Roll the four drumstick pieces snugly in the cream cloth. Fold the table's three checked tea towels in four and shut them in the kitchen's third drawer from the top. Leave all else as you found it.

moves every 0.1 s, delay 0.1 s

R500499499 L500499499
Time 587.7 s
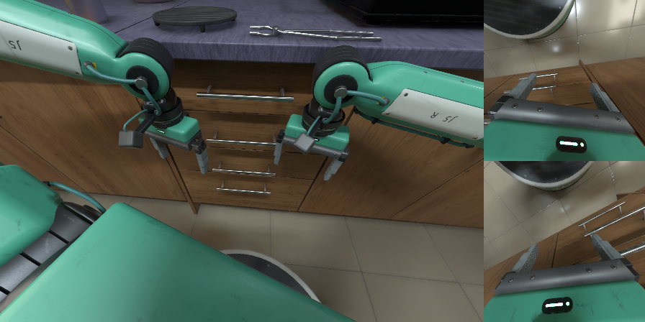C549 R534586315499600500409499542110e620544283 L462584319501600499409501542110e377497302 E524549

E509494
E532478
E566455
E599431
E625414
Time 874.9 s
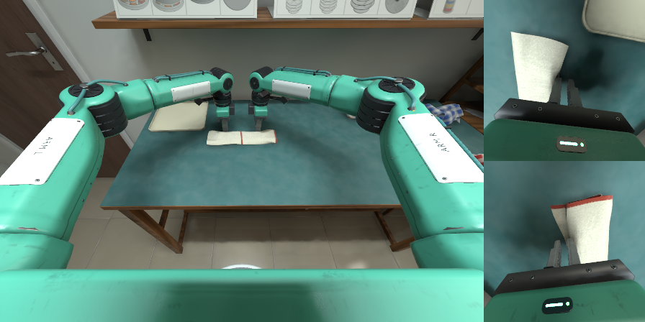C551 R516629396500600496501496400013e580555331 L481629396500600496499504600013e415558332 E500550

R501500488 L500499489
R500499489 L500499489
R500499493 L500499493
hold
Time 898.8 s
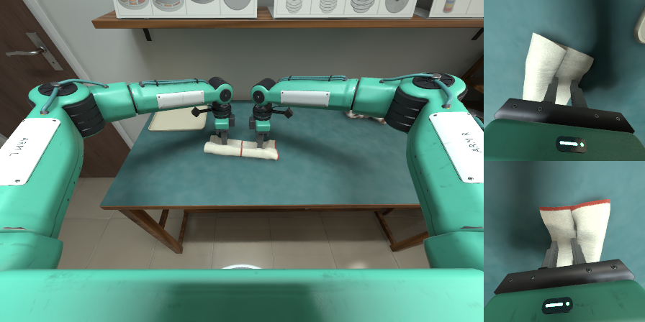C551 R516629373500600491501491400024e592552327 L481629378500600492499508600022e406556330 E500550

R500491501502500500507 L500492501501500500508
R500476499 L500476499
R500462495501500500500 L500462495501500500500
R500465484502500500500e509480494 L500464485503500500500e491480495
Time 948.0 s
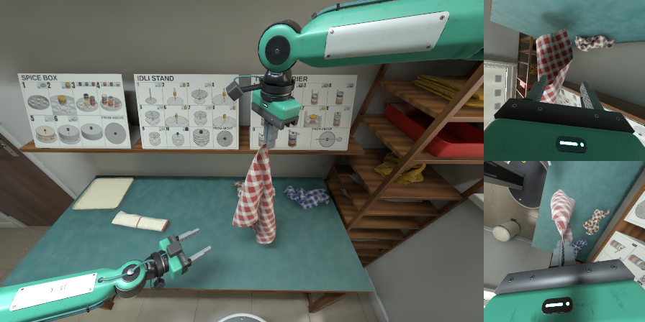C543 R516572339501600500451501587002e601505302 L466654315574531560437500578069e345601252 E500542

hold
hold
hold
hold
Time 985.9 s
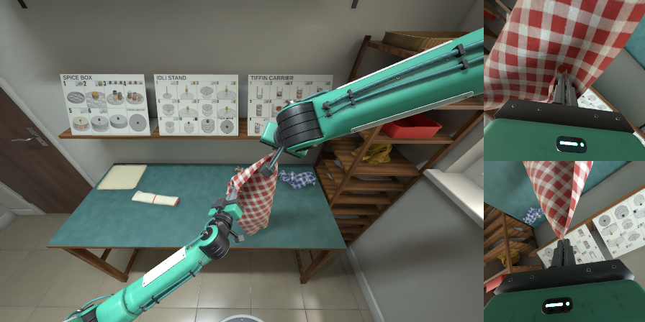C543 R525585354501576565409473532002e604499296 L490635354526518595417555512002e399652258 E500542

R505504500493507505500 L490490500483500490500
R505504499494507504500 L491488500484499489500
R504504499494507504500 L490488500484499490500e496493518
R504503499494508504500 L491487500484499490500e496492519
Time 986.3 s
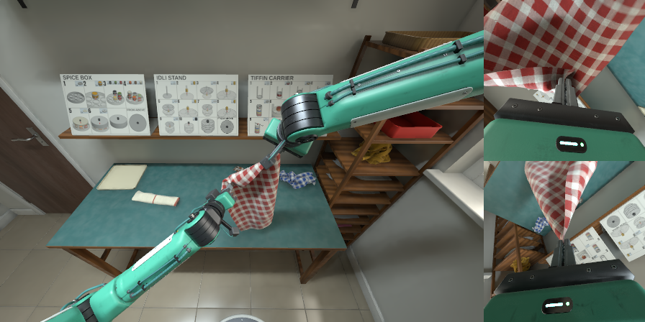C543 R527587354502582557415471544002e606501296 L486631355529536589426567497002e397650264 E500542

R504503500493508504500 L490487500484499489500e497492518
R505503500493507504500 L490487500484499489500
R505504500494507505500 L490488500484499490500
R505504499494507505500 L491488500484499490500
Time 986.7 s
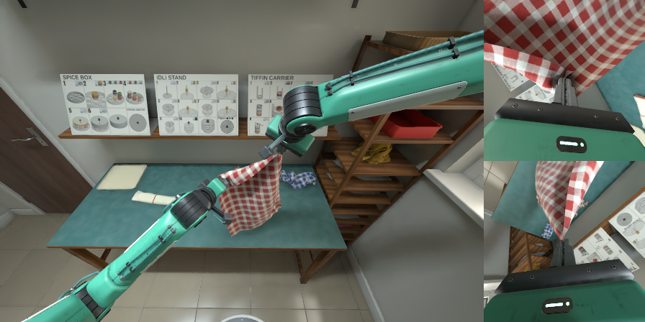C543 R529589355502587549422471556002e608504296 L482626355535551578437575479002e397647271 E500542

R505504499493507504500 L491487500484499489500
R505504499493507504500 L491488500484500489500
R505503500494508504500 L491488500485500489500
R505503500494508504500 L490488500485499490500
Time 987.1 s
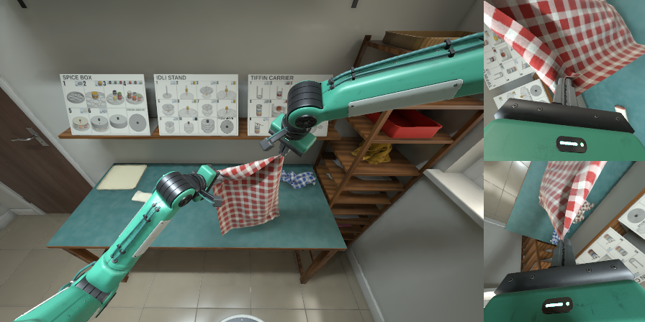C543 R532591355502592540431472567002e610506297 L478621356543562565449577461002e397644276 E500542

R504504499493507504500 L491487499484498490500
R505504499493507503500e500505504 L495486499484497490500e506493518
R506504500493508502500e498503504 L499485500485495491500
R506504500493508502500 L501485500486494492500
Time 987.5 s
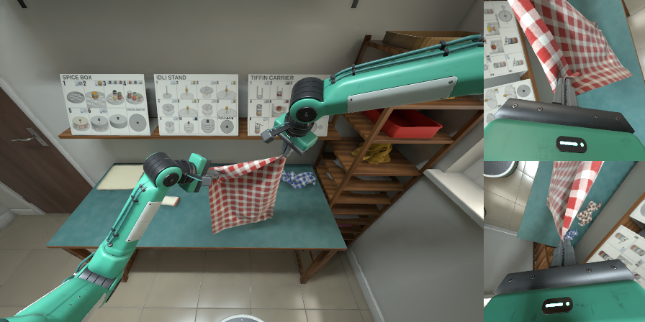C543 R534593355501595530440477577002e611508298 L476615356550569552462571441002e400642283 E500542

R506505500492508502500 L501485500486494492500
R506505500492508501500 L501485500486494492500
R505504499492508501500 L501484500485494492500
R505504499492508501500 L501484500486494492500e507489519
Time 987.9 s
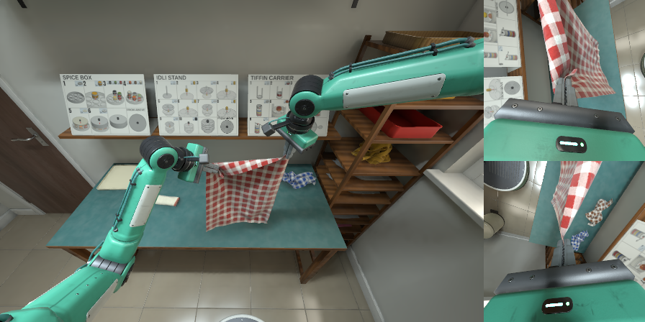C543 R536595356502598518450485585002e611511300 L476609356554574541475561424002e406640290 E500542

R506504500492508501500 L501484500486494492500e497484518
R505505500493508501500 L499484500486494492500e491482517
R505504500493508501500 L500484499485494492500e491483516
R505505499492507502500 L500485499485493492500e491483515
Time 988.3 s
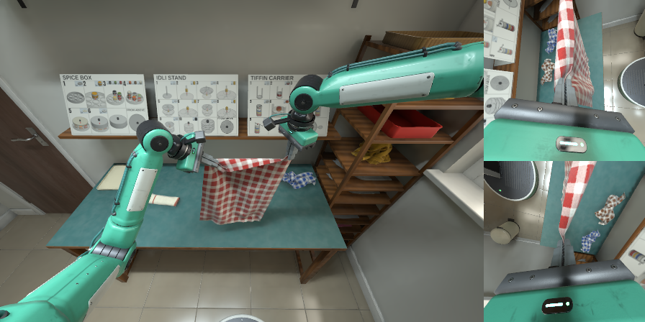C543 R538598356502600507461494592002e611513302 L477603357559575530489545411002e404633297 E500542

R506504500493507502500 L500485500487494493500e491484512
R504502499496505501500 L500491500492496495500e494490507
L501496499497499498500
R500499498 L500499498
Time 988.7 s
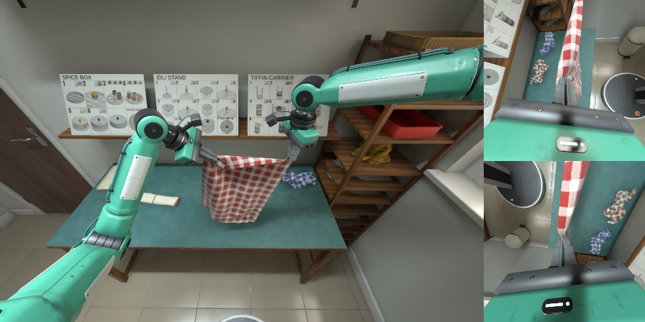C543 R540599356500600500467500594002e612515302 L477599357562575524497533406002e402628300 E500542

hold
L499499498
hold
hold
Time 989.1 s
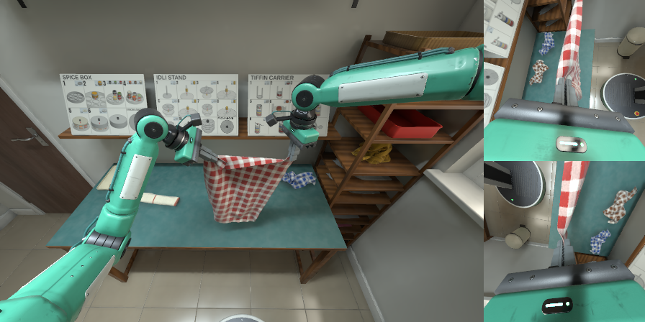C543 R540599356500600500467500594002e612515302 L477599357562574524497533406002e402628300 E500542

R499499498
R499499498
hold
hold
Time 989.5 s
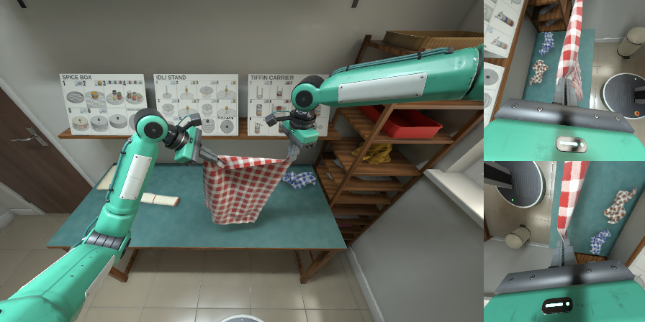C543 R540599356500600500467500594002e612515302 L477599357562575524496533406002e402628300 E500542

hold
hold
hold
hold
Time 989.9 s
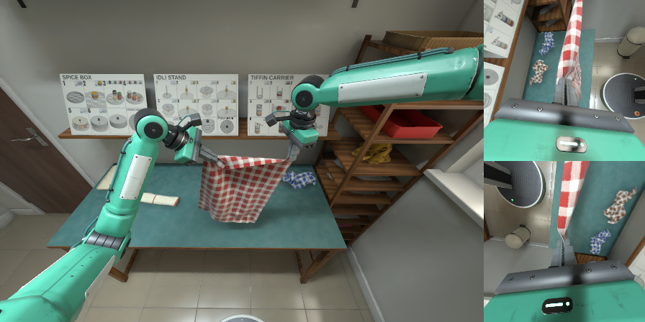C543 R540599356500600500467500594002e612515302 L477599357562575524496533406002e402628300 E500542

hold
hold
hold
hold
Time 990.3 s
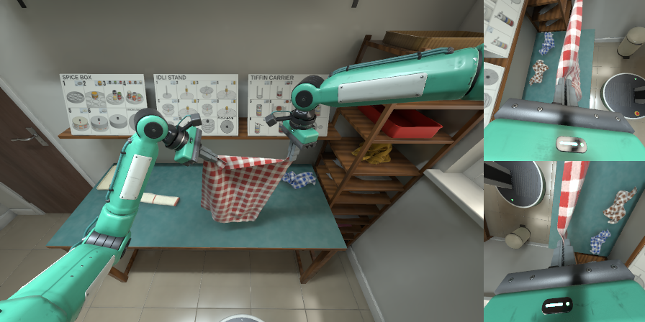C543 R540599356500600500467500594002e612515303 L477599357562575524496533406002e402628300 E500542

hold
hold
hold
hold
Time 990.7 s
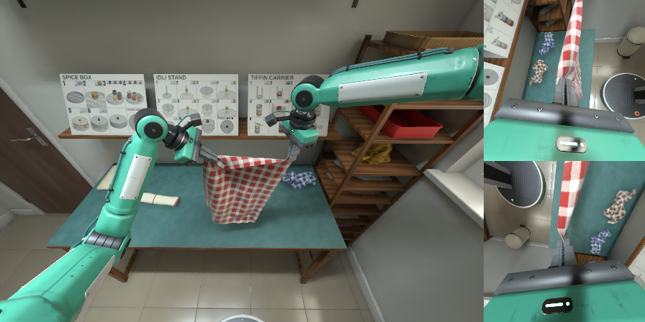C543 R540599356500600500467500594002e612515302 L477599357562575524496533406002e402628300 E500542

hold
R499500486499501500500 L498502487499499500500e484497494
R498500474499502500500 L495505475498499499500e476499487
R498499468500502500500 L493506468498499499500e481505483
